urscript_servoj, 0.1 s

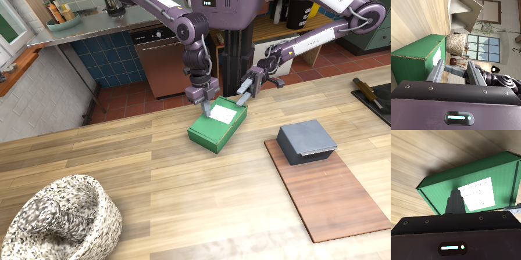R joints 98 -3 -110 81 -62 5 106, 471 114 87, 11 14 -98, -94 35 -6, 0. L joints -26 62 -55 130 64 3 -64, 376 204 115, 99 -16 -5, 6 2 100, 50. Torso joints 815. Base. Camera 874 376 566, -50 -41 -76, -51 85 -13
servoj([1.7129, -0.0448, -1.9119, 1.4210, -1.0906, 0.0899, 1.8432]) # right
rq_move(255) # right
servoj([-0.4493, 1.0848, -0.9571, 2.2691, 1.1144, 0.0464, -1.1092]) # left
rq_move(140) # left
set_torso([0.815])
set_base([0.000, 0.000, 0.0000])

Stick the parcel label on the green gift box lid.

servoj([1.7080, -0.0885, -1.9087, 1.3634, -1.0962, 0.1050, 1.8341]) # right
servoj([-0.5173, 1.2459, -0.9272, 2.3762, 1.1935, 0.0365, -1.0594]) # left
set_base([0.000, 0.000, -0.0002])
